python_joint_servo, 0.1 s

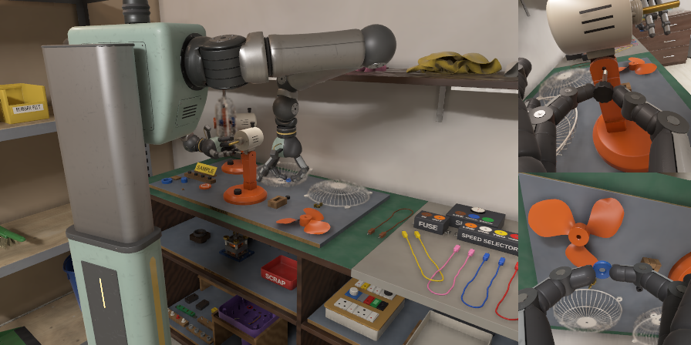R joints 104 63 -122 140 -71 -16 73, 350 -278 949, 8 0 -100, 0 100 0, 12, tips 0 -18 129, 23 91 138, 0 12 130, -23 91 138. L joints 60 29 -90 52 -32 77 104, 561 43 958, -23 -97 0, -94 22 -26, 15, tips 0 16 143, 23 -78 145, 0 -17 146, -23 -78 145. Torso joints 808. Base. Camera -755 -717 1369, 85 42 -31, 43 -90 -2
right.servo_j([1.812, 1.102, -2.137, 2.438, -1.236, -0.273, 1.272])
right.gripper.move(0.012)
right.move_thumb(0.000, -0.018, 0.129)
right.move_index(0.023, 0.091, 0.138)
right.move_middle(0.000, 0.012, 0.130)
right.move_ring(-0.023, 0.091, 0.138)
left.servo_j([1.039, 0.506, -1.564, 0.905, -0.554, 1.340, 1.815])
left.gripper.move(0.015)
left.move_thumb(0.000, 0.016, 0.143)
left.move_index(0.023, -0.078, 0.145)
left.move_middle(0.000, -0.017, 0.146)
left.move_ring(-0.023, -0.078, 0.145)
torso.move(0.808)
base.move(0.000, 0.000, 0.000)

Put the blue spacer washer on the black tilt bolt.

right.servo_j([1.812, 1.102, -2.137, 2.439, -1.236, -0.274, 1.273])
right.gripper.move(0.000)
right.move_thumb(0.000, -0.015, 0.128)
right.move_middle(0.000, 0.009, 0.129)
left.servo_j([1.011, 0.522, -1.516, 0.938, -0.558, 1.300, 1.818])
left.gripper.move(0.001)
left.move_thumb(0.000, -0.003, 0.134)
left.move_index(0.023, -0.079, 0.145)
left.move_middle(0.000, 0.015, 0.129)
left.move_ring(-0.023, -0.079, 0.145)
